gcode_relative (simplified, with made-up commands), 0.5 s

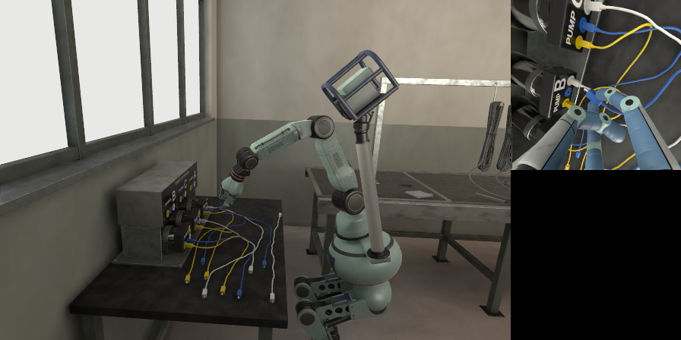R 554 132 110, 43 -10 -90, -87 22 -44, 19, tips 0 29 102, 12 2 148, -11 2 148. Base. Camera 343 1421 599, 5 -97 -24, -100 -6 3

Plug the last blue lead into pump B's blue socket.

G91 G1 X40.4 Y42.0 Z-42.2 A-0.2 B-0.6 C11.4 S4.0
